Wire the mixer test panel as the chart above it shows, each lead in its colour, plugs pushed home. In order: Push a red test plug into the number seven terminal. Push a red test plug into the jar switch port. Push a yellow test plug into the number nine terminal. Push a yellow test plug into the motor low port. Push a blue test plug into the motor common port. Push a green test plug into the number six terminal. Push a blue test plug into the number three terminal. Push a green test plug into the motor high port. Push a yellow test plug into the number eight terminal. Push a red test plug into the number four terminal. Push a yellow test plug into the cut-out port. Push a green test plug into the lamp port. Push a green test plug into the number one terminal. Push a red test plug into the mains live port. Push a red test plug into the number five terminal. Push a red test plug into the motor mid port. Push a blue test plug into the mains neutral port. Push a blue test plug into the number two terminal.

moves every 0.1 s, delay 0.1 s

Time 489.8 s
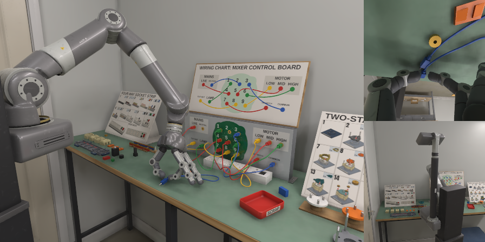C513 R485601452484592465585495448016t500479657i530625657m500518660r470625657e433462489

hold
hold
hold
Rt500504501m500496500
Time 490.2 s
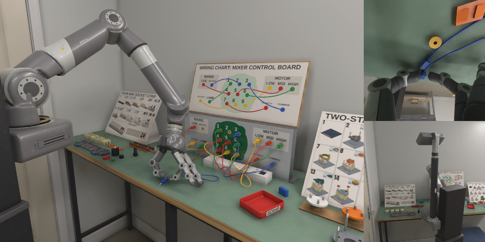C513 R485601452484592465585495448016t500479657i530625657m500518660r470625657e433462489

Rt500505501m500495500
Rm500495500
Rt500504500m500495500
Rt500504500m500495500
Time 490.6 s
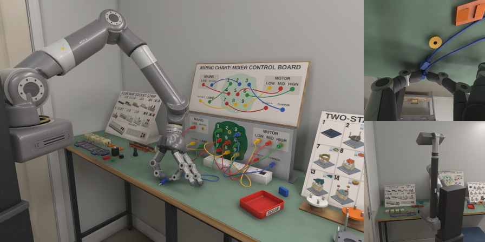C513 R485601452484592465585495448006t500484658i530625657m500513660r470625657e433462489

Rt500501500m500498500
Rt500503497i500497502m500492495r500498502
Rt500508494i500494505m500484489r500493506
Rt500513491i500493506m500478484
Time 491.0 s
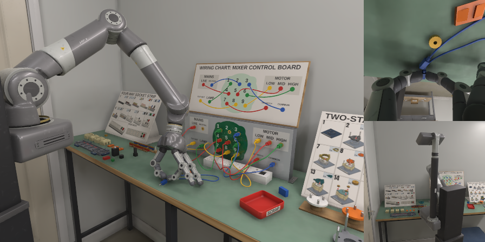C513 R485601452484592465585495448005t500484658i530622659m500512660r470623659e433462489

Ri500492506m500479486r500492506
Rt500514491i500492506m500478486r500492506
Ri500492506r500492506
R500499500i500492505r500492505
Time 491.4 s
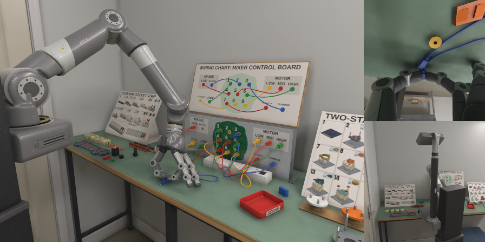C513 R485601452484592465585495448004t500484659i530613666m500511660r470612667e433462489

R500496500t500515490i500492505r500492505
R500492500i500492505r500492505
R502486500i500492505r500492505
R504480500i500492505r500493504
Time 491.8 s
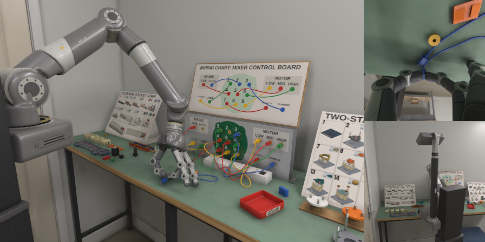C513 R485598452484592465585495448004t500484659i530605672m500511660r470603673e431460488

R508473500i500493504r500496502
R511467500
R513463499r500498501
R515461498
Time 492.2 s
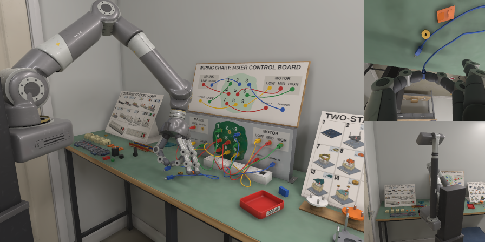C513 R490583452485593465585495448004t500484659i530598675m500511660r470599675e428453484

R515464499
R512469499
R510475499
R508481500
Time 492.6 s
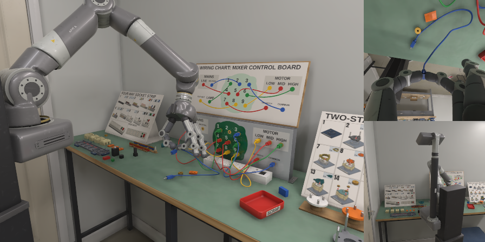C513 R496568452485593465585495448004t500484659i530598675m500511660r470598676e426448480

R504490500
R502497500
hold
R500500500
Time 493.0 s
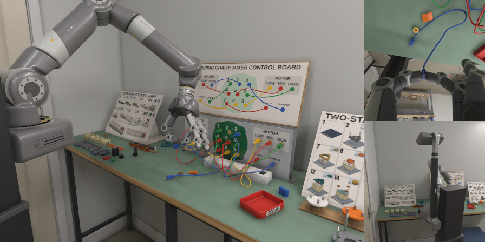C513 R497567452484592465585495448004t500484659i530598675m500511660r470598676e426447479

Ri500507496m500479487r500507496
Ri500513492r500513492
Ri500513492r500513492
Ri500513492r500513492
Ri500512491r500512491
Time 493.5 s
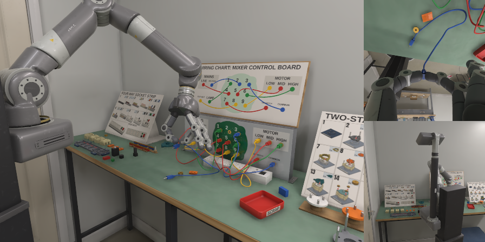C513 R497567452484592465585495448004t500484659i530610668m500511660r470610668e426447479

Ri500512491r500512491
Ri500505496
Ri500505496r500507494
hold
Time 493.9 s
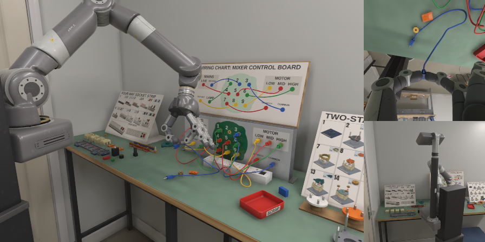C513 R496567452484592465585495448004t500484659i530621661m500511660r470623659e426447479

hold
R502507496499498500500
R504514492499496500500
R506520489499495500500
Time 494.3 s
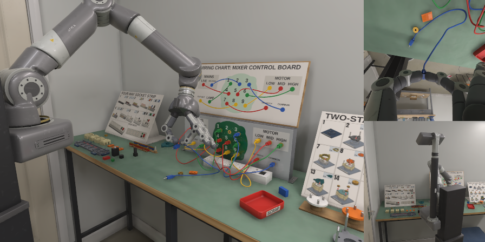C513 R497570450485592464587495451004t500484659i530622660m500511660r470626656e427449480

R507523487499494500500
R508525487499494499500
R508525487499494499500
R507526486499493499500
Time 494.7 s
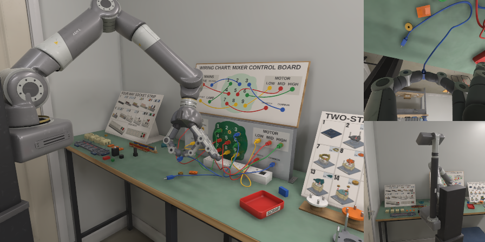C513 R501579445488591461590494458004t500484659i530622660m500511660r470626656e433455481

R507526487499493499500
R506526489499495499500
R505527490499495499500
R504526493500496499500
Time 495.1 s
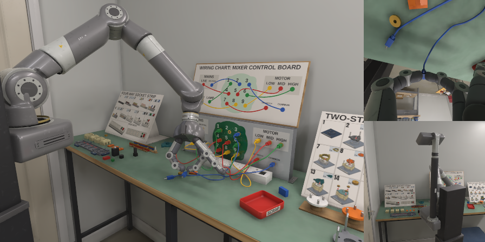C513 R504591439492591459594493466004t500484659i530622660m500511660r470626656e439462483

R502523494500498500500
R501518497500498500500
R501512499
R500506500
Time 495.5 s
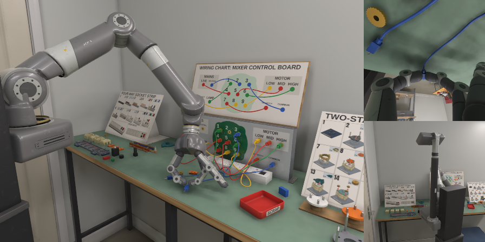C513 R505601437493590458595493470004t500484659i530622660m500511660r470626656e443467483

hold
hold
Rt500512493i500503497m500484491
Rt500504498i500501499m500494498
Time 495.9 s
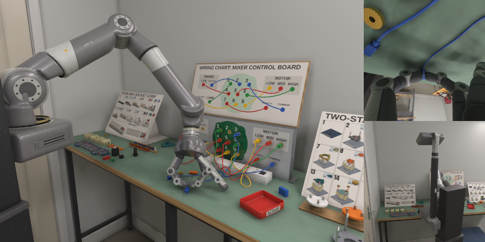C513 R505601437494591458595493470004t500484659i530622659m500511660r470626656e443467483

Rt500499500i500499500m500501500
Rt500497500m500502500
Rt500496500m500504499
Rt500495500i500504497m500505500
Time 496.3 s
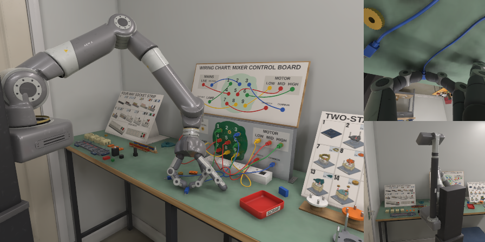C513 R505602437494591458595493470008t500482659i530617664m500513660r470626656e443467483

Rm500505500r500499500
Rr500499501
Ri500505495m500502500
Rt500500499i500504496
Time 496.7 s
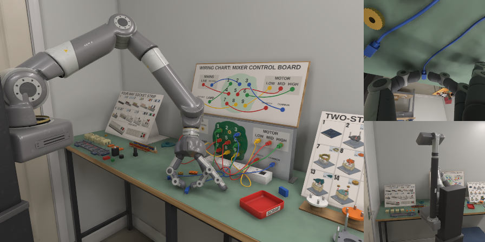C513 R505602437494591458595493470016t500479658i530620661m500518660r470625656e443467483

Ri500505496
Ri500503497
R500500500499500500500i500505496
R501501501492501501500
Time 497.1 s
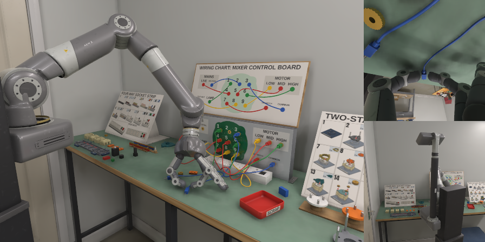C513 R505602437494590458595493470016t500479658i530623658m500518660r470625657e443468484

R501503502486501503500
R501503503489501502500
hold
hold
